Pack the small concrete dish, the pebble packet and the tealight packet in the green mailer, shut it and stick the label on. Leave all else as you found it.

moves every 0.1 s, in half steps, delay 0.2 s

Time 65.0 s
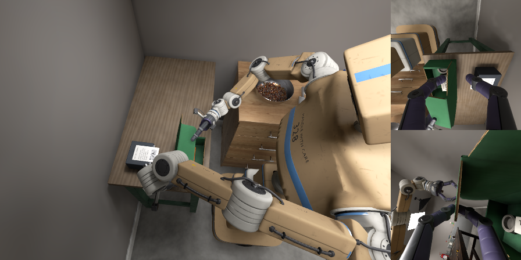C560 R504701355444485418469595503000t500493646i500507646e585679438 L477695306502598520400500509038t500528646i500473647e534622275

hold
hold
R502496499498500491500t500509496i500490496
R502490499498500481500t500499500i500499500
R500484497498498474500t500498500i500502500
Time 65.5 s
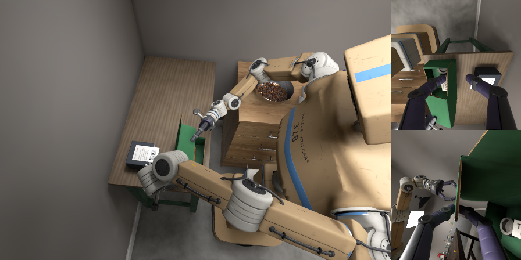C560 R503701355444484418469595503000t500493646i500507646e585679438 L477695306502598520400500509038t500528646i500473647e534622275

R500480497497498467500t500496500i500504500
R499478498497500462500t500490499i500511500
R498476497497500462500t500480498i500518500
R495474496498500461500t500481498
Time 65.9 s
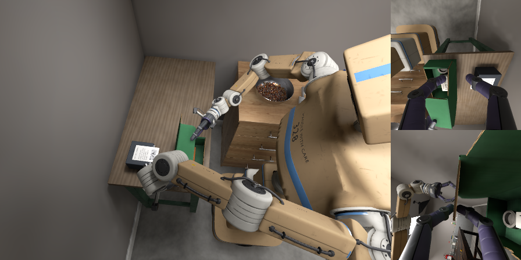C560 R503698356442496419492600500009t500486647i500511646e586674443 L477695306502598520400500509038t500528646i500473647e534622275

R493474498497498462500t500485498
R494474499495498461500i500504501
R492474499497500462500t500502501
R490474500498500461500t500507501
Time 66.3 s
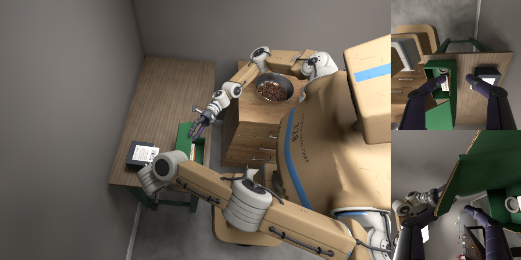C560 R501693355443510418520598498044t500465644i500526646e584667446 L477695306502598520400500509038t500528646i500473647e534622275

R491474502497500462500t500507501
R508472507497498467500
R524466512498494471500
R525456516497492472500
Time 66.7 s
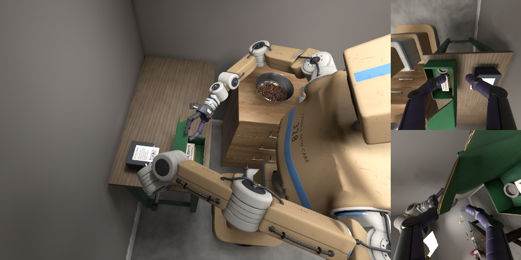C560 R500690356447521418543590495038t500472646i500527647e581661448 L477695306502598520400500509038t500528646i500473647e534621275

R515448519496492468500
R503446520498492464500
R493448520499492463500
R484448525502494463500
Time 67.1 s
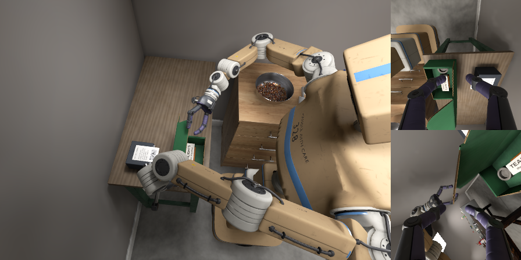C560 R504681360456530415562579496038t500472646i500527647e580652452 L477695306502598520400500509038t500528646i500473647e534621275

R477454530505496464500
R473466533507498462500
R468480534509498463500
R464492535513500465500
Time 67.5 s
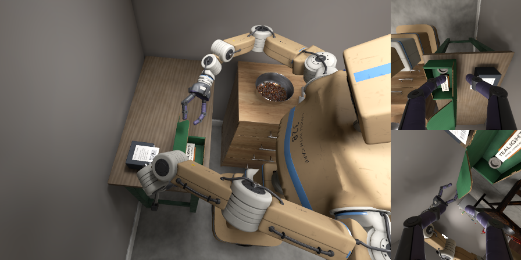C560 R499672367470543415582557500038t500472646i500527647e573643449 L477695306502598520400500509038t500528646i500473647e534621275

R462500536517502467500
R464510535524506469500
R468514534527508472500
R471518535529508475500
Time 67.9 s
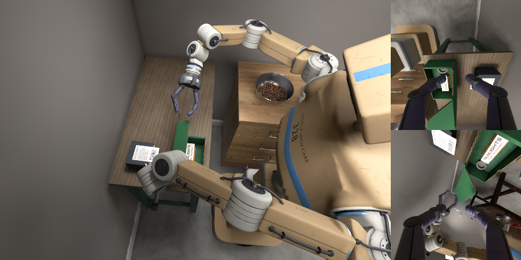C560 R492672375480555419593538503038t500472646i500527647e561631440 L477695306502598520400500509038t500528646i500473647e534621275

R477522533533510480500
R484524532535510483500
R494528532536512485500e472466436
R506530531538512487500e484474459
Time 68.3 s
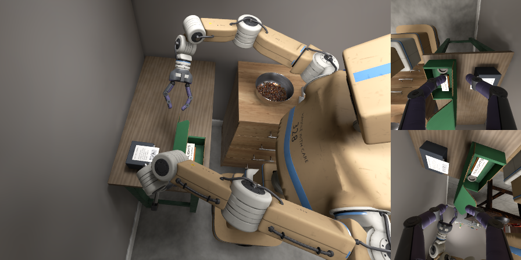C560 R486677382487573433598520503038t500472646i500527647e551620425 L477695306502598520400500509038t500528646i500473647e534621275

R516536528536512488500e493484478
R525536519536512491500e497492490
R525536513534512492500e498494494
R521536504531512494500
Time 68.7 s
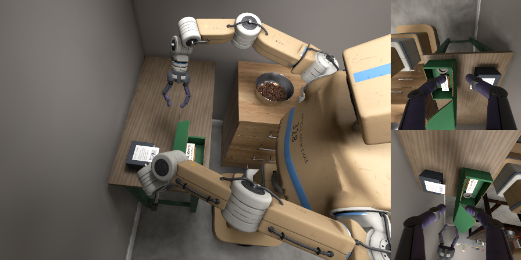C560 R487685390490590457599510497038t500472646i500527647e550616422 L477695306502598520400500509038t500528646i500473647e534621275

R512534496526510495500
R507530490522506496500
R504526492516504498500
R505516494510504500500
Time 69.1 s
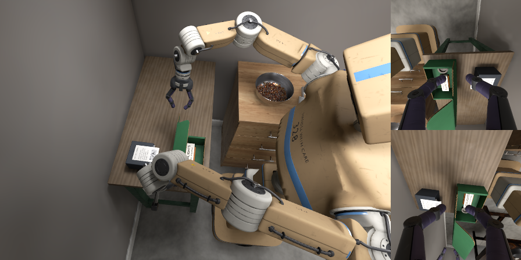C560 R489692392491596474599508492038t500472646i500527647e549616419 L477695306502598520400500509038t500528646i500473647e534621275

R505504496
hold
hold
hold
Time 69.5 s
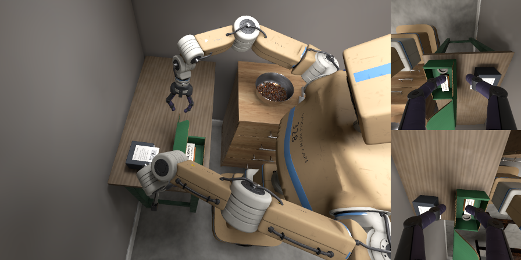C560 R489695391491598480599507490038t500472646i500527647e548617417 L477695306502598520400500509038t500528646i500473647e534621275

hold
hold
R503498498
hold
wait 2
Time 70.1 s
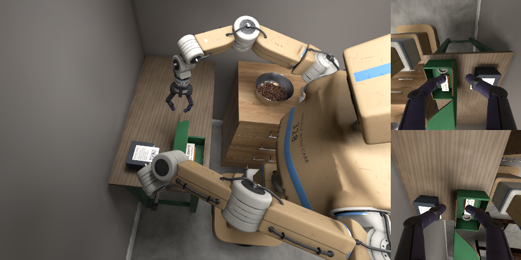C560 R488695391491598480599508491038t500472646i500527647e548617417 L477695306502598520400500509038t500528646i500473647e534621275

R506518495t500504501i500494500 L514520502502500506500t500495500i500505500
R504538492 L522540506502502513500
R502548489500502500500t500505500i500494499 L521548504501502512500t500494500i500505500
R500546487t500506500i500494500 L512544503502502509500t500495500i500505500
R501538492t500506500i500494500 L509540506t500495500i500505500
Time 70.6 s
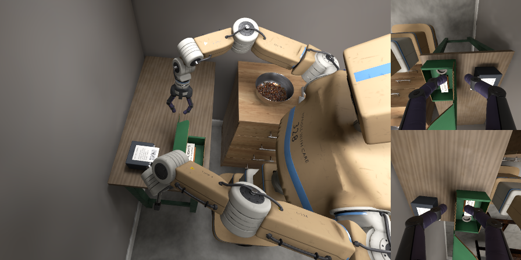C560 R488700390491598480599507491030t500476646i500522647e547621416 L479700308497598522401495509030t500523646i500477647e531623268

R501526494t500505500i500495500 L506528505t500495500i500505500
R504512495t500506500i500494500 L505512504t500495500i500505500
R505502496501502502500t500506500i500494500 L507504500498498501500t500495500i500505500
R506498498500510500500t500506500i500495500 L509498496500490500500t500495500i500505500
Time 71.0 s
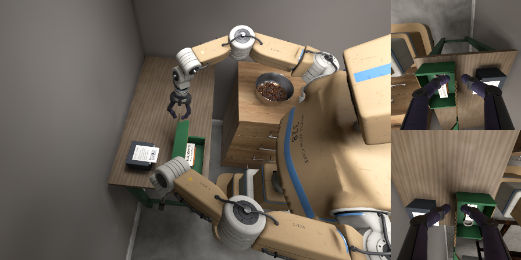C560 R487708389491598480599507490017t500482646i500516647e546625415 L479708309495597522401492510018t500517646i500482647e531627267

R510498497497518500500t500506500i500494500 L511498494502480499500t500495500i500505500
R512498496496528498500t500506500i500494500 L512498496502470496500t500495500i500505500
R513496498496534495500t500506500i500494500 L515498496504466495500t500495500i500505500
R515498496496540495500t500503498i500496498 L519498498504462495500t500494500i500505500
